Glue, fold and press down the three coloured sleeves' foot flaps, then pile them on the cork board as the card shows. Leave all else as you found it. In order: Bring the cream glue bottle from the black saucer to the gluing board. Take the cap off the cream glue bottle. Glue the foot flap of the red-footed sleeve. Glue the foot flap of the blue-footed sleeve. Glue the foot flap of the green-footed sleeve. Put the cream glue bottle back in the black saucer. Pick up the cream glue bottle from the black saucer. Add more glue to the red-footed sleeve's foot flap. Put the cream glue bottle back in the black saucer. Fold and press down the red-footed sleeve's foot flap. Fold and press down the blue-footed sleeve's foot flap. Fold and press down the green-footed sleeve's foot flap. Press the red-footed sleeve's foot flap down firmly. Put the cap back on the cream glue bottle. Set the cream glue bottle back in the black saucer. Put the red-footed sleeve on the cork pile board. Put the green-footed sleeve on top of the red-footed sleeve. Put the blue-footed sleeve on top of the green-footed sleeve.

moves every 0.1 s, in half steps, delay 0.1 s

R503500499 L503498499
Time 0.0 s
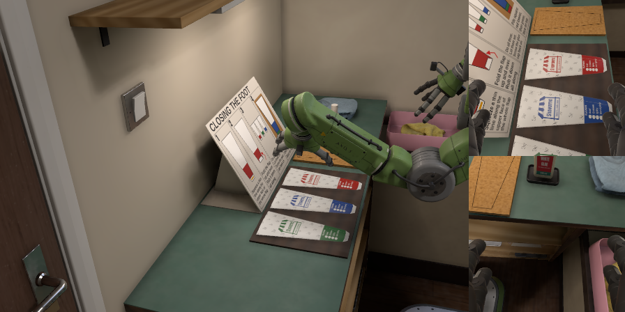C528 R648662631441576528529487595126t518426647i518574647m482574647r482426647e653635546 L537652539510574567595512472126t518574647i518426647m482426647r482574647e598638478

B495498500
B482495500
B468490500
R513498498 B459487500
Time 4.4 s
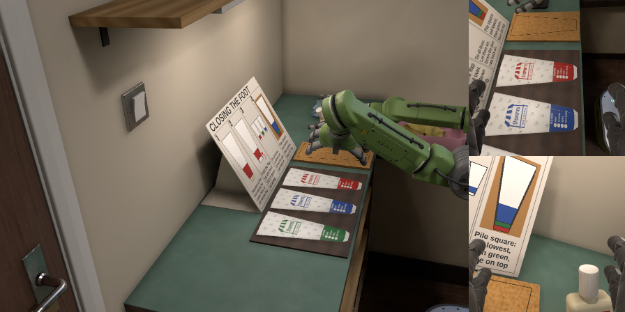C528 R560666633414510550540453579126t518426647i518574647m482574647r482426647e680642564 L559652538510574567595512472126t518574647i518426647m482426647r482574647e620638477

R497484501547520510500e486516504
R505484496546522507500e485510503
R511486492546524507500
R515470494541526513500
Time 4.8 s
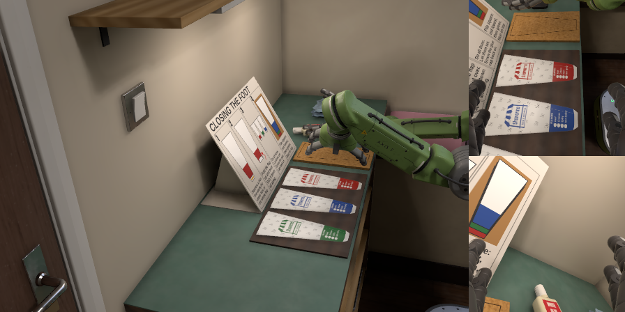C528 R561662633424486563554433550126t518426647i518574647m482574647r482426647e677645565 L559652538510574567595512472126t518574647i518426647m482426647r482574647e620639477

R521426520521538528500
R533400548500550537500
R544412556484556534500
R548448549472556530500
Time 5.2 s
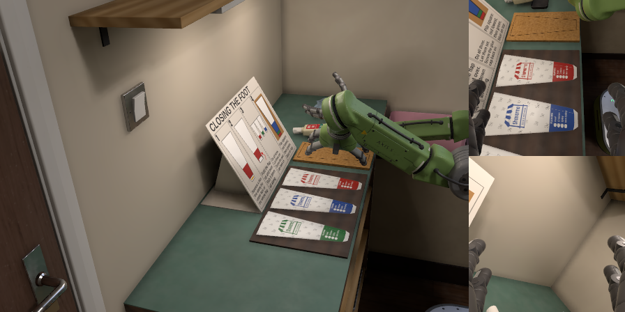C528 R568646641452472583580446528126t518426647i518574647m482574647r482426647e670643566 L559652538511574567595512472126t518574647i518426647m482426647r482574647e620638477

R544482536469550528500
R539508524469544527500
R534522514469542524500
R530530503467538523500
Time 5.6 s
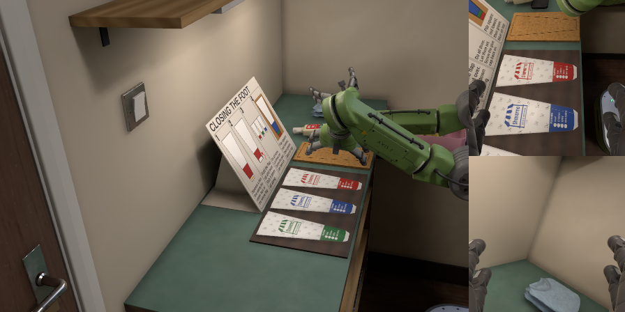C528 R578646648487487598594467508126t518426647i518574647m482574647r482426647e659640568 L559652538510574567595512472126t518574647i518426647m482426647r482574647e620639477

R526534494466536520500
R522536485466532516500
R517536477467528514500
R513534473469526510500
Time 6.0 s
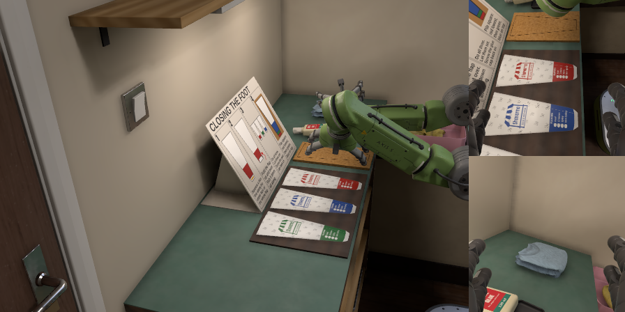C528 R583655645511511599597479491126t518426647i518574647m482574647r482426647e651637568 L559652538510574567595512472126t518574647i518426647m482426647r482574647e620639477

R509532471472522510500
R506528472475518509500
R498510474482518515500
R489490478493518526500
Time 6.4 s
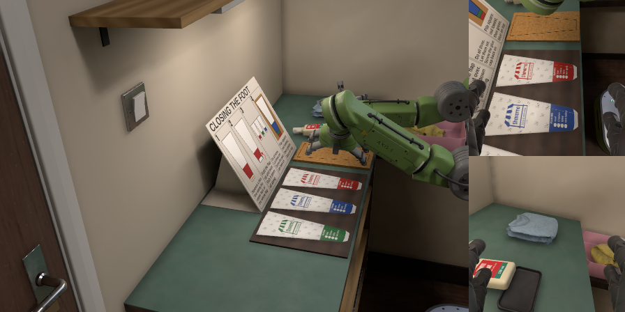C528 R584661637524531592597488478126t518426647i518574647m482574647r482426647e645633568 L559652538511574567595512472126t518574647i518426647m482426647r482574647e620639477

R487482482499516527500
R492486486498512520500
R496490491500508512500
R498494495
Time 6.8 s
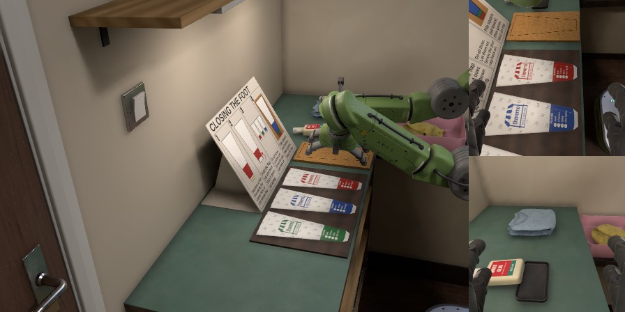C528 R582659635527534590596500471126t518426647i518574647m482574647r482426647e641631568 L559652538511574567595512472126t518574647i518426647m482426647r482574647e620639477

R500496500499500502500
R502498501
hold
hold
hold
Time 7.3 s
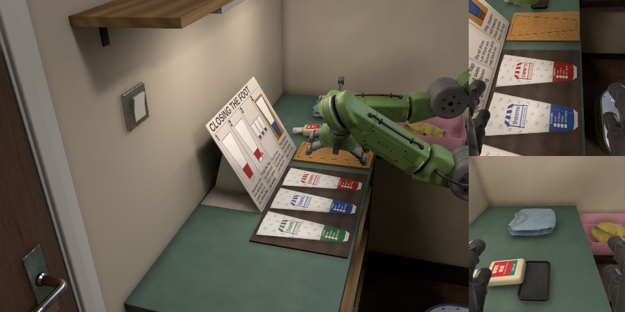C528 R582659635527535590596500471126t518426647i518574647m482574647r482426647e641631568 L559652538511574567595512472126t518574647i518426647m482426647r482574647e620639477

hold
R504496500
hold
hold
R503500499
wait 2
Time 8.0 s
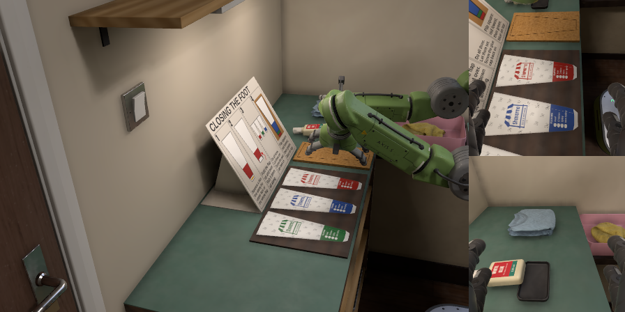C528 R582659635527534590596500471126t518426647i518574647m482574647r482426647e641631568 L559652538511574567595512472126t518574647i518426647m482426647r482574647e620639477

L502498501
L504496505503500499500
L508494511505500498500
L510490515511500497500
L512488520514498496500
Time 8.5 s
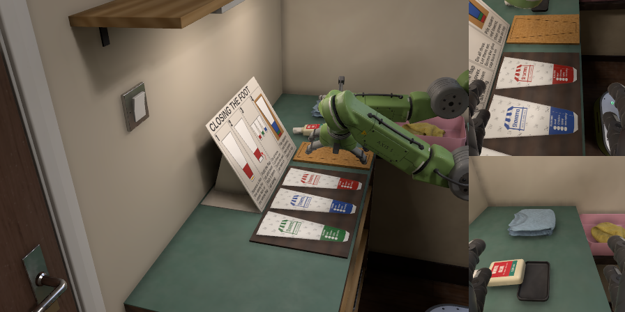C528 R582659635527534590596500471126t518426647i518574647m482574647r482426647e641631568 L560651540511571569595512472126t518574647i518426647m482426647r482574647e621639477

L513484526516498495500
L515480531519498494500
L516476534522496494500e512502500
Re497498501 L515472535527494492500e518500496
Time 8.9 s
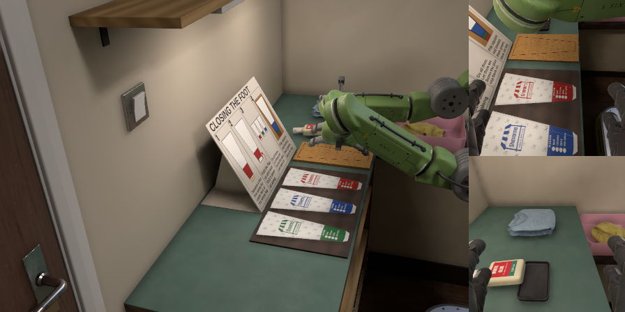C528 R582659635527534590596500471126t518426647i518574647m482574647r482426647e641631568 L563647546513561578596511476126t518574647i518426647m482426647r482574647e623640477

L515466535529494493500e517502498
L512462536532492492500e516506500
Re497502501 L509458537534490491500e518504496
L506454535535488490500e521504495
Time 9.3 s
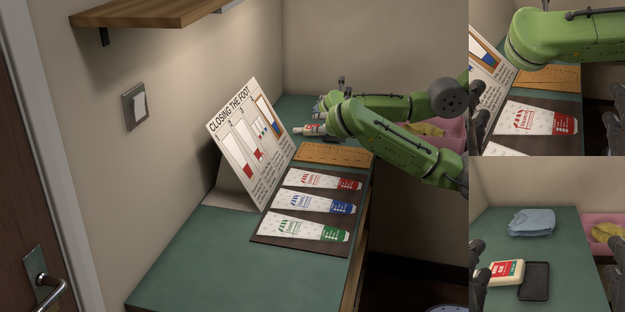C528 R582659635527534590596500471126t518426647i518574647m482574647r482426647e641631568 L565639555511542590598509483126t518574647i518426647m482426647r482574647e627641476

Re497502501 L502450530538486489500e521504495
L496450525538482489500e523506495
L488450518539478487500
L480448512539476487500
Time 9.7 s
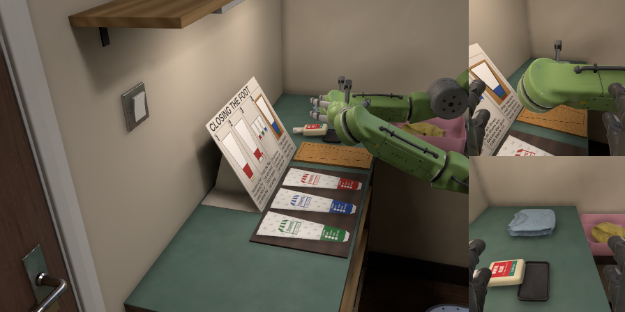C528 R582659635527534590596500471126t518426647i518574647m482574647r482426647e641631568 L564628561503515599600504497126t518574647i518426647m482426647r482574647e632642475

L473450503539472487500
L465454492540468485500
L458464481538464484500
L451470473535462482500
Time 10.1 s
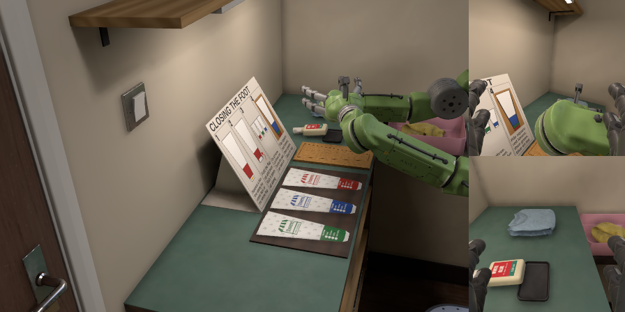C528 R582659635527535590596500471126t518426647i518574647m482574647r482426647e641631568 L556617561481487597598490518126t518574647i518426647m482426647r482574647e638644473

L448484462532458479500
L443496450530454478500
L442512439527452476500
L445528429522450473500
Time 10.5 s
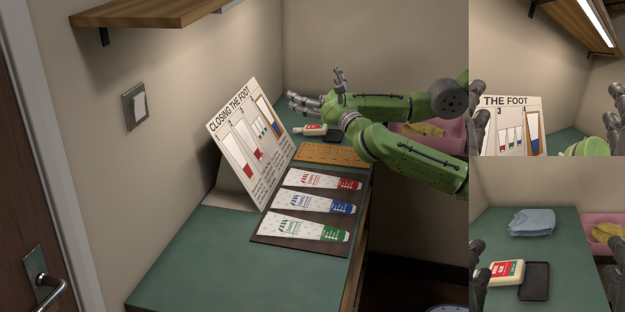C528 R582659635527535590596500471126t518426647i518574647m482574647r482426647e641631568 L542614552449472581585469543126t518574647i518426647m482426647r482574647e645646471

L449538422519448469500
L456538419520448468500
L464520421524450468500
L472482430537456470500e507472495
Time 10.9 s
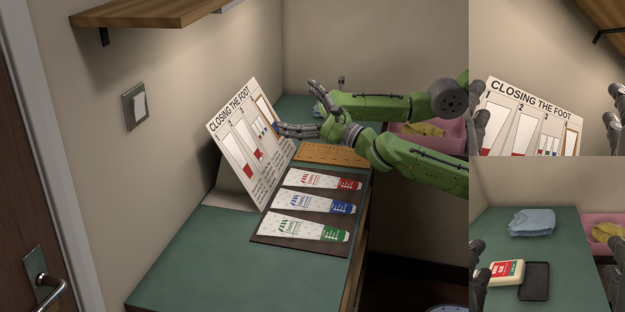C528 R582659635527534590596500471126t518426647i518574647m482574647r482426647e641631568 L530622534417478552554444562126t518574647i518426647m482426647r482574647e652642468

Re497504501 L479442443550462475500e491486504
L486418451564468475500
L492410448572470478500
L493432437572468476500
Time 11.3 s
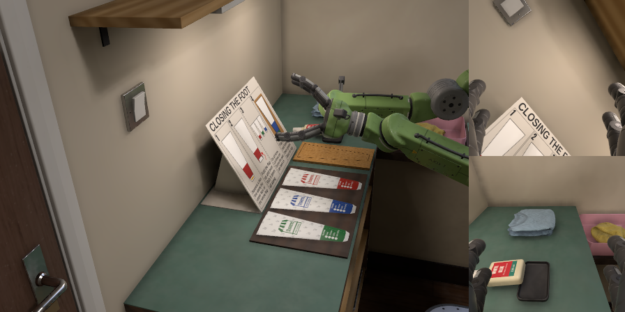C528 R582659635527534590596500471126t518426647i518574647m482574647r482426647e641632568 L525607519403482516522410538126t518574647i518426647m482426647r482574647e649639469

L490468426568468471500
L486504422563468464500
L488532423561468456500
L494550435559470455500e465488518
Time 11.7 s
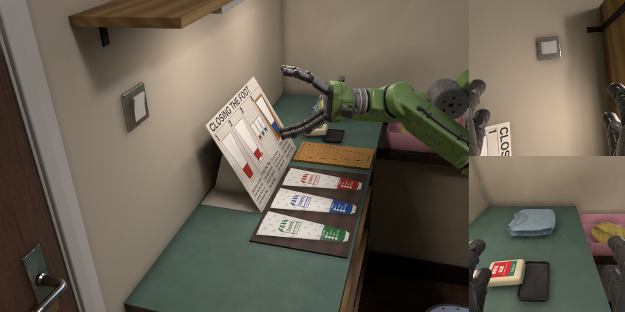C528 R582658635527535590596500471126t518426647i518574647m482574647r482426647e641632568 L522606504400503492497400498126t518574647i518426647m482426647r482574647e644636472

L504556455555474453500e465490518
L513556473549480452500e465486515
L517556489537488449500e463482514
Re497500501 L520562502519500444500e458482514
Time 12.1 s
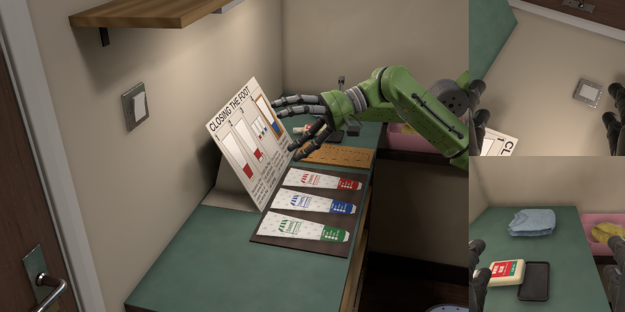C528 R582659635527535590596500471126t518426647i518574647m482574647r482426647e641632568 L524622495413547485463419455126t518574647i518426647m482426647r482574647e637634475

Re497504501 L517562511503514445500e454478514
Re497506501 L515556515492524448500e455478512
Re497504501 L512546516486532454500e456478510
Re497504501 L512534516487536461500e459478507
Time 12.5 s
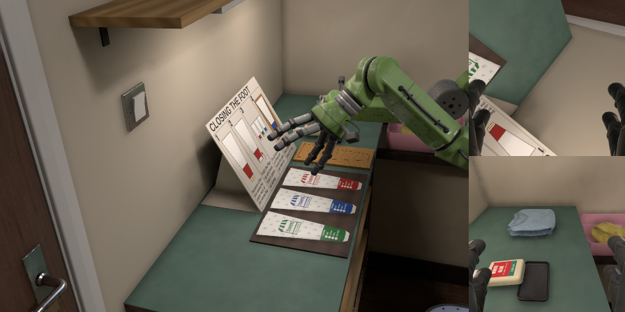C528 R582659635527534590596500471126t518426647i518574647m482574647r482426647e641633568 L528634498433574494432436464126t518574647i518426647m482426647r482574647e628630478

Re497504501 L515528515491536466500e465478506
Re497504501 L514520517494536469500e468480505
Re497504501 L515514515497534473500e469480503
Re497504501 L515510515499532477500e472482501
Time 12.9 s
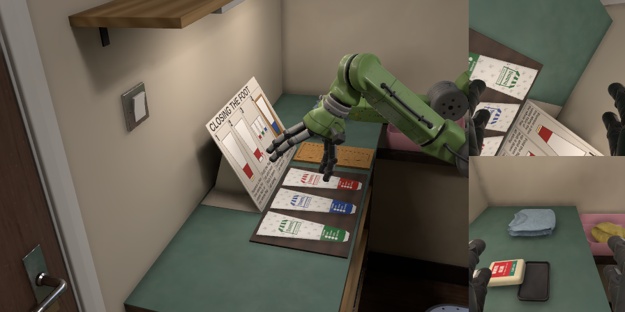C528 R582659635527535590596500471126t518426647i518574647m482574647r482426647e641634568 L531641502454589504412454490126t518574647i518426647m482426647r482574647e621625478

L515506515502532480500e475484500
Re497500501 L514502517502530483500e477484501
Re497502501 L513498514503526486500e479484500
Re497504501 L512496511504522489500e482486499
